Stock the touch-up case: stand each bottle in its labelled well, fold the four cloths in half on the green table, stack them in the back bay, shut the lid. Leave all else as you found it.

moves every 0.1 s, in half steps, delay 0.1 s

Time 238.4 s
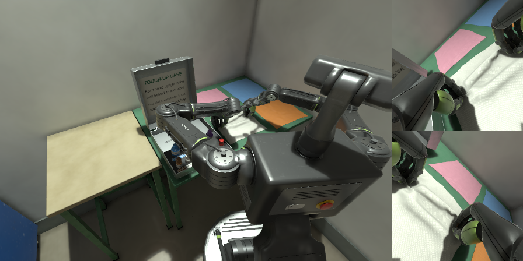C542 R574669470502600498437503578002t515542622i521556624m504561625r488557621l472559609e656621417 L533669447501600497538497408000t516457622i521444624m504443624r488446622l472445609e470613398

Rt500498501i500501500m500501500r500497500l500497500
Rt501506498i500498499m500499499 L502502496498500500500
Rt501512496i500495498m500498498
Rt502513495i500494498m500496499
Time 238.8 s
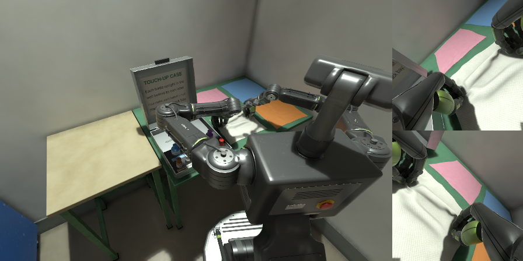C542 R574669470502600498437503578004t515540623i521556624m504561625r488555622l472557609e656621417 L533669446501600497538497408000t516456622i521443624m504444624r488446622l472445609e470613398

Rt501509497
Rt501506498m500498500
Rt500496503i500499501m500498501r500495500l501494500
hold
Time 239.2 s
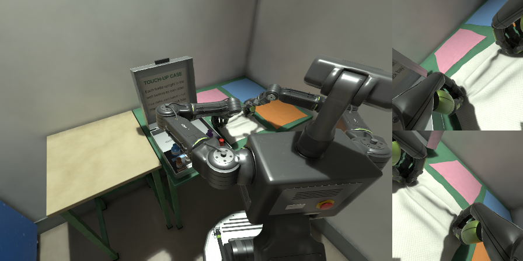C542 R574669470502600498437503578000t515546621i521555624m504558624r488554621l472556609e656621417 L533669446501600497538497408000t516456622i521443624m504444624r488446622l472445609e470613398

Rt500498502i500498501m500497501r500495500l501494500
Rt500502501i500496501m500496501r500496500l500496499
Rt500504500i500495500m500496500
Rt500504500i500494499m500495500l500499500
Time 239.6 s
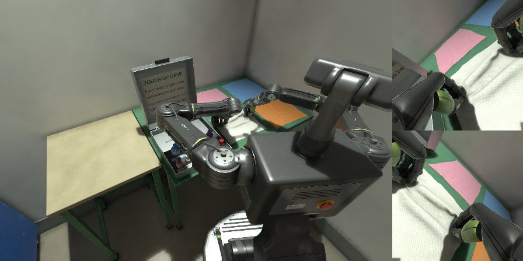C542 R574669470502600498438503578000t515542625i521553626m504554625r488548622l473549609e656621417 L533669446501600497538497408000t517456622i521443624m504444624r488446622l472445609e470613398

Rt500505500i500494498m500495500
Rm500495500
Rm500497500
Rt502510496i499492497m500496498
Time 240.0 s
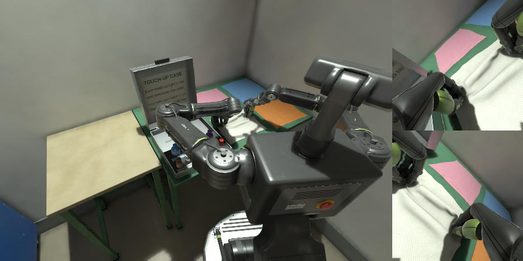C542 R574669470502600498437503578000t514543626i522551626m504551626r488547622l472549609e656621417 L533669446501600497538497408000t517456622i521443624m504444624r488446622l472445609e470613398

Rt502515495i498490496m500495498
Rt503518493i498488495m501495497
Lm500501500
Lr500501500
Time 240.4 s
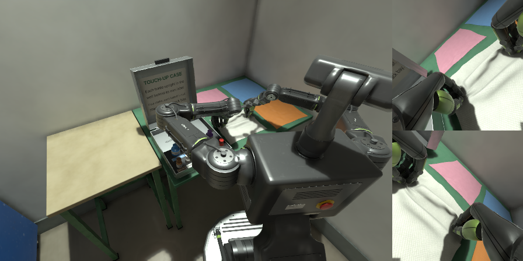C542 R574669470503600498437503578000t513546624i522550626m504550625r488547622l472549609e656621417 L533669446501600497538497408000t517456622i521443624m504444624r488446622l472445609e470613398

Rm500495498
R502502496 Lm500501500
R502498496 L500496498
R502492498 L500492498t500494498
R502488498t503514495 L502488498
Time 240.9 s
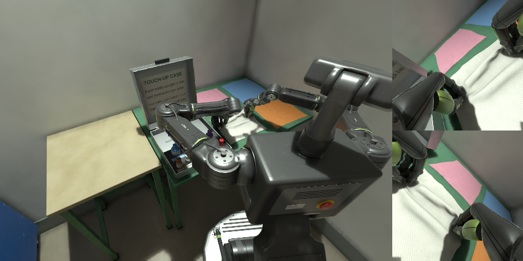C542 R574669470503600497437504578000t513547624i523550626m504550626r488547622l472549609e656621417 L533669446501600496538496408000t516456622i521443624m504445624r488447622l472445609e470613398

R500484498 L502484496i499506499m500501500e502486502
R500482498 L500482496l501501500
R500482498 L500484498
R500484498t502498500i498499499m500500499r500504500l500502500 L500486500t501495498i499506498m500501500r500501500l500502500
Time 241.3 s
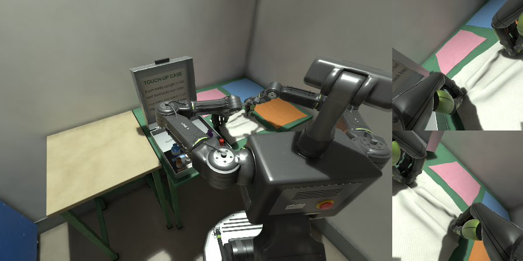C542 R574666470503600497438504578000t513547624i523550626m504550626r488547622l472549609e656620417 L533666446501600496538496408000t516454621i521445625m504446624r488447622l472445609e470611398

R500490498t502497500i498500500l500504500 L500490500i500506498m500502500l500501500
Rt501497500i499501500m500501500r500503500 L500494498t500506503i500502500m500501501r500504500l500503500
Rt501500499i500499500m501500500 Lt500504503i500503500m500503501r500505500l500505500
Rt501501499i500498499m500499500 Li500504501m500503501r500501500l501500500
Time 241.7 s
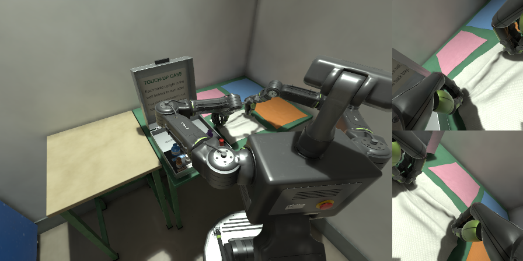C542 R574664470503600497438504578000t513543624i521552626m504551625r488551622l472552609e656619417 L533665446501600496538496408000t515456623i521445625m504447625r488450622l472448609e470610398

Rt501502499 Li500503500m500501500l500498500
Lt501495498i500504498m500502499l500497500
Rt501503499 Lt501488496i499508496m500504498
Li500505498
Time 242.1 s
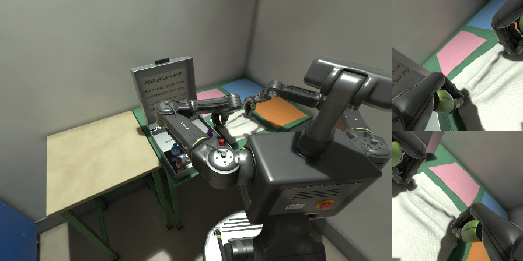C542 R574664470503600497438504578000t513543624i522551626m503550625r488551622l472553609e656619417 L533665446501600496538496408000t515459624i521450625m504449625r488450622l472447609e470610398

Lt501495499i500501499m500501500
hold
Lt501497499i500499500
hold
hold
Rt501502499
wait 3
Ri500498500
hold
hold
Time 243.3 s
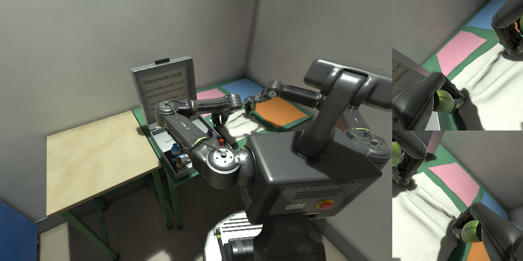C542 R574664470503600497438504578000t514543623i522551626m503550625r488551622l472553609e656619417 L533665446501600496538496408000t514460624i521451625m504450625r488450622l472447609e470610398

Ri500499499
Rt501502499
hold
hold
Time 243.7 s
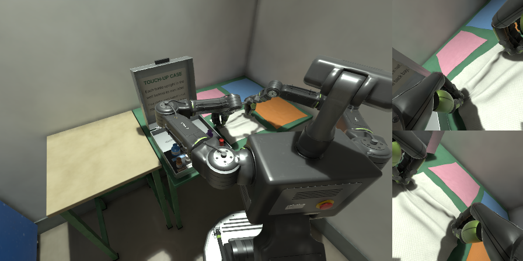C542 R574664470503600497438504578000t514543623i522551625m503550625r488551622l472553609e656619417 L533665446501600496538496408000t514460624i521451625m504450625r488450622l472447609e470610398

Rm501499499 Li501499500
hold
Lt500497499
Li500498500
Rm500499500
hold
hold
hold
hold
hold
hold
hold
hold
hold
hold
hold
hold
Rt500502499
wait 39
Ri500498499
hold
Ri500498500
hold
hold
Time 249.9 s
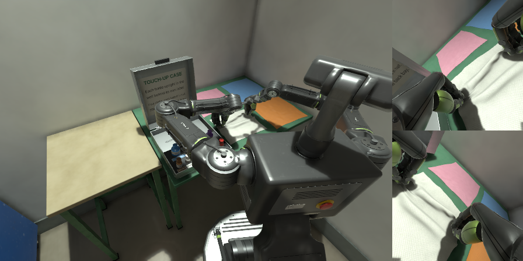C542 R574664470503600497438504578000t514543623i523551626m504550625r488551622l472553609e656619417 L533665446501600496538496408000t514460624i521451625m504450625r488450622l472447609e470610398

hold
hold
Ri499499499
hold
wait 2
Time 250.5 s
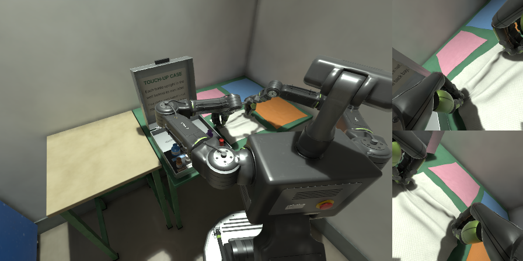C542 R574664470503600497438504578000t514543623i522551625m504550625r488551622l472553609e656619417 L533665446501600496538496408000t514460624i521451625m504450625r488450622l472447609e470610398

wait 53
Li501497501
R502498498t500500499i501500500m500501499r500502500l500501500 L502498498t500498499i501494502m500499500r500498500l500499500
R502498496t500494500i500505501m500506500r500506500l500506500 L502498496t500504500i501492501m500494501r500494500l500495500
R502496496t500490501i501508501m500508501r500508500l500507500 L502498496502500500500t500506500i501493500m500494500r500494500l500494500
R502496496502500502500t499486501i500512500m500512501r500508500l500510500 L502496496t500512500i499489500m500489500r500492499l500492500
